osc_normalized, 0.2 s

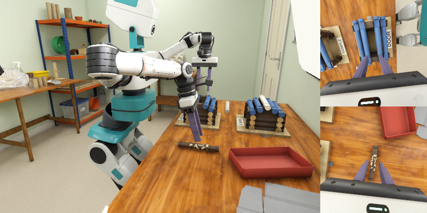R 418 -271 59, 26 0 -97, -3 -100 -1, 40. L 401 102 167, 0 0 -100, -100 3 0, 40. Base. Camera 489 -1011 404, -28 92 -29, 96 28 -2

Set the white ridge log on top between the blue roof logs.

[0.000, 0.000, 0.000, 0.000, 0.000, 0.000, 0.37, 0.154, 0.222, -0.065, 0.000, 0.000, 0.000, 0.38, 0.000, 0.000, 0.000]
